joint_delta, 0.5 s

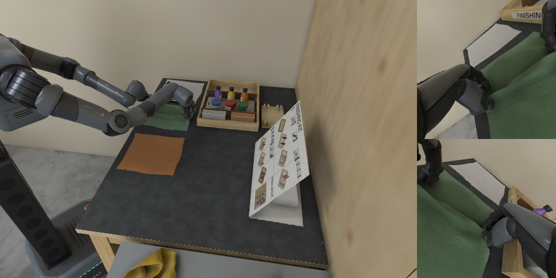R joints 40 22 -20 60 51 -58 -26, 709 -193 835, -1 3 -100, 79 61 1, 0, tips 18 45 121, 25 59 124, 6 56 123, -14 43 56. L joints 56 12 -76 72 22 -89 113, 603 -37 838, 2 -2 -100, -80 -60 0, 27, tips 17 -25 124, 25 -68 124, 6 -68 125, -13 -40 66. Torso joints 703. Base. Camera -30 -1138 1679, 53 55 -64, 73 -69 1

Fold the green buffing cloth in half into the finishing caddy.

R502499498488501501495500t502518491i499489496m500490495r500500500 L499497499484500512497499t500498500i500500500m500500500r500500500 B500500500
